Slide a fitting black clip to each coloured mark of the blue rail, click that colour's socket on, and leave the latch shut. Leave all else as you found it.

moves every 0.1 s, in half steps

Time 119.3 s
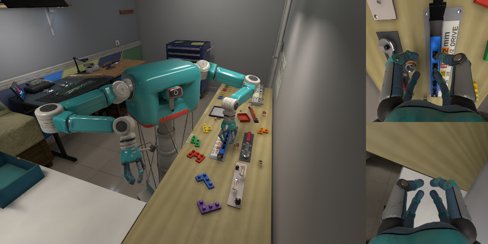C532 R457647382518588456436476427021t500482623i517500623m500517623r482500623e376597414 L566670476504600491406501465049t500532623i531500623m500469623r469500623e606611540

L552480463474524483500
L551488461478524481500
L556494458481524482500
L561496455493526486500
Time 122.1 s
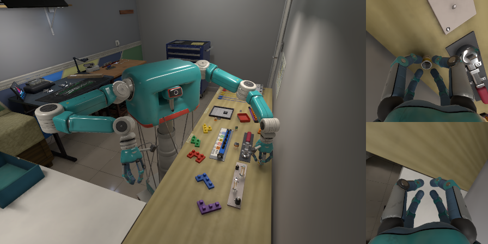C532 R457647382518588456436476427021t500482623i517500623m500517623r482500623e376597414 L604682445500600500402500520028t500522623i521500623m500480623r481500624e592612515

L498510501t500495500i495500500m500506499r506500499
L498504501t500495500i495500500m500506499r506500499
Lt500495500i499500500m500506500r502500500
Lt500497499i494500498m500505498r506500498
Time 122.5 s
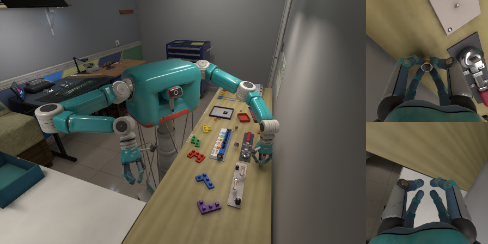C532 R457647382518588456436476427021t500482623i517500623m500517623r482500623e376597414 L603684445500600500402500520019t500517624i518500624m500485624r485500624e591613515

Lt500489494i482500490m500517490r518500490
Lt500481488i471500481m500527480r528500480
Lt500479486i469500478m500529478r530500477
Lt500480487i470500479m500528480r529500479
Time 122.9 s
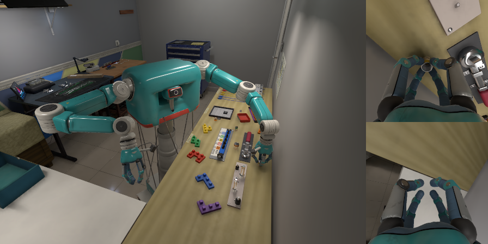C532 R457647382518588456436476427021t500482623i517500623m500517623r482500623e376597414 L603684445500600500402500520016t500516622i517500623m500487622r487500622e591613515

Lm500527481
Lr528500480
hold
hold
L499490503
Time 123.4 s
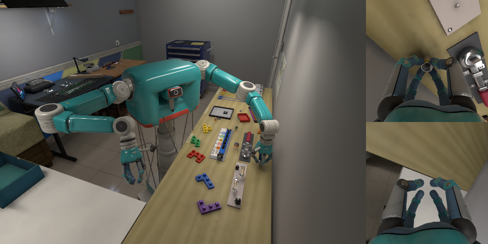C532 R457647382518588456436476427021t500482623i517500623m500517623r482500623e376597414 L603684445500600500402500520016t500516622i517500623m500487622r487500622e591613515

L499478503
L498452504
L493430507496498498500
L486430522488496493500
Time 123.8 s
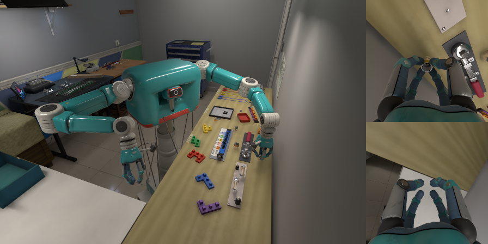C532 R457647382518588456436476427021t500482623i517500623m500517623r482500623e376597414 L603673446501600497402502519016t500516622i517500623m500487622r487500622e595608518

L478444539482492491500
L471458550478486488500
L466472557475484488500
L461484557473482489500
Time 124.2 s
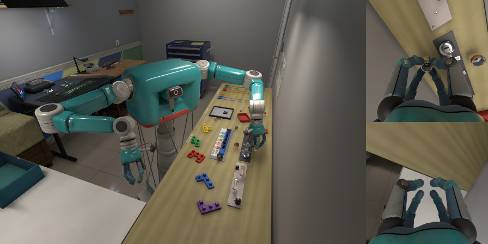C532 R457647382518588456436476427021t500482623i517500623m500517623r482500623e376597414 L597665457512597480401513507016t500516622i517500623m500487622r487500622e605603535

L461490557472480490500
L459494561472480494500
L456498568474478498500
L454498572485476503500
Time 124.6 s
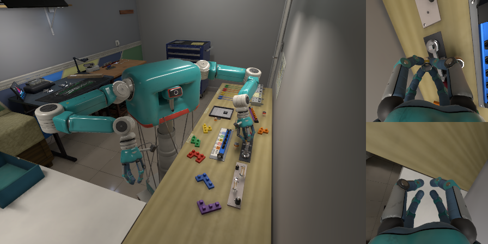C532 R457647382518588456436476427021t500482623i517500623m500517623r482500623e376597414 L588665470520591464402517488016t500516622i517500623m500487622r487500622e609604551

L452496573501476512500
L457498565512478518500
L463498556521480520500
L467498548525482519500
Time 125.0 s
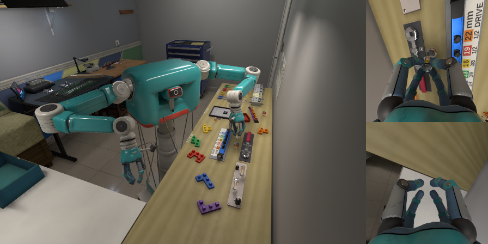C532 R457647382518588456436476427021t500482623i517500623m500517623r482500623e376597414 L579664484513596477404506473016t500516622i517500623m500487622r487500622e610604557

L473498542527484518500
L472502545527484518500
L468506553526484517500
L466516554519488511500
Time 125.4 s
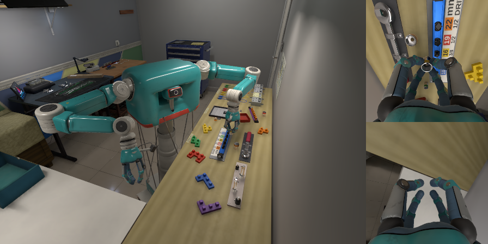C532 R457647382518588456436476427021t500482623i517500623m500517623r482500623e376597414 L572666495502600496407500462016t500516622i517500623m500487622r487500622e610604557

L469526547512492507500
L479530533i470501479m501527481r528501480
L491528516i470501479m501527481r528501480
L498520501i470501479m501527481r528501480
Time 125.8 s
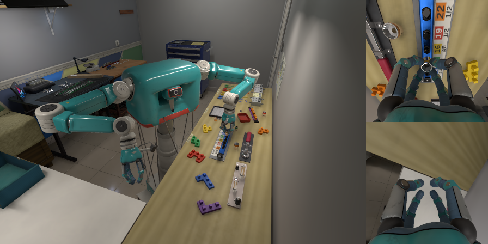C532 R457647382518588456436476427021t500482623i517500623m500517623r482500623e376597414 L568673501500600500408500460016t500516622i517500623m500487622r487500622e610608559

L499510498i470501479m501527481r528501480
L500502500i470501479m501527481r528501480
Li470501479m502527481r528501480
Li470501479m502527481r528501480
Li470501479m502527481r528501480
Li470501479m502527481r528501480
L497498499500502500500i470501479m502527481r528501481
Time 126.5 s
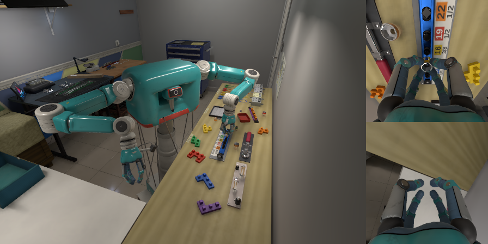C532 R457647382518588456436476427021t500482623i517500623m500517623r482500623e376597414 L568674501500600500408500460016t500516622i517500623m500487622r487500622e610609559

L497500495500508500500i470501479m502527481r527501481
L497504492500512500500i470501479m502527481r527502481
L497506492500512500500i470502479m502527481r528502480
L497508495500508500500i470502479m502527481r528502480
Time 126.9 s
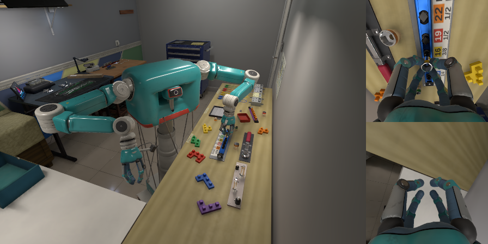C532 R457647382518588456436476427021t500482623i517500623m500517623r482500623e376597414 L568675499500600500406500467016t500516622i517500622m500487622r487500622e609610557

L498510497500504500500i470502479m502527481r528502481
L497508499i470502479m502527481r527502481
L498502501500502500500i470502479m502527481r528502481
Li470502479m502527481r528502481
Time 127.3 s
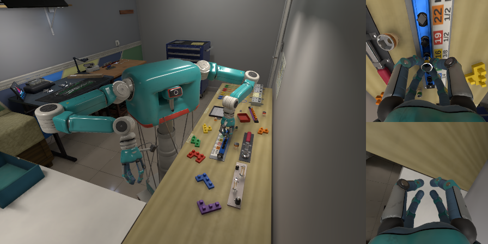C532 R457647382518588456436476427021t500482623i517500623m500517623r482500623e376597414 L567677498500600500405500469016t500516622i516500622m500487622r487500622e609611557

Li470502479m502527481r528502480
Li470502479m502526481r528502480
L501500502500496500500i470502479m502526481r528502480
L502500503500492500500i470502479m502526481r528502480
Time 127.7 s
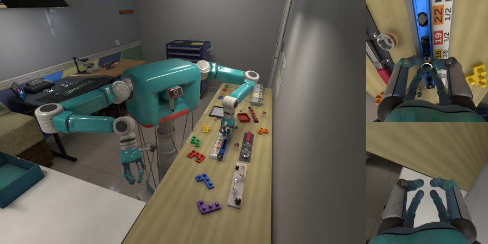C532 R457647382518588456436476427021t500482623i517500623m500517623r482500623e376597414 L568677498500600500405500467016t500516622i516500622m500487622r487500622e609611557

L501500504500490500500i470502479m502527481r528502480
L498502504500490500500i470502479m502526482r527502481
L497502502502488499500i470502479m502526481r527502480
L498500501502488499500i470502480m502527482r528502481
